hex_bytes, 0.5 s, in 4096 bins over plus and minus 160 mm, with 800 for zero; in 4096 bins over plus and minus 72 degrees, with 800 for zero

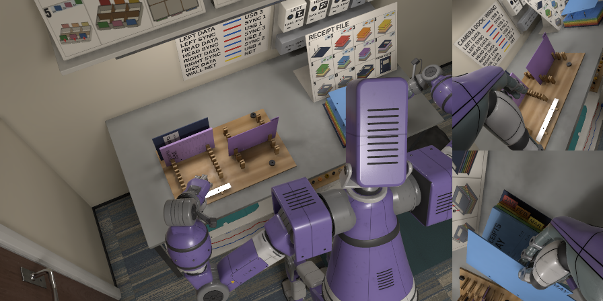R 532 1307 896, -98 7 -18, 7 100 4, 0, tips 16 40 123, 23 53 125, 6 52 125, -10 42 56. L -110 1131 416, 0 100 0, -23 0 -97, 96, tips 15 12 123, 21 -106 124, 4 -106 125, -13 -107 122. Base. Camera 1432, -3 89 46, 100 4 0

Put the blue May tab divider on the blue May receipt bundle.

80584A7DD7EF7F6796FFF800800800800800800800800800800800800800800800800800800000800800800800800800800800800800800800800800800
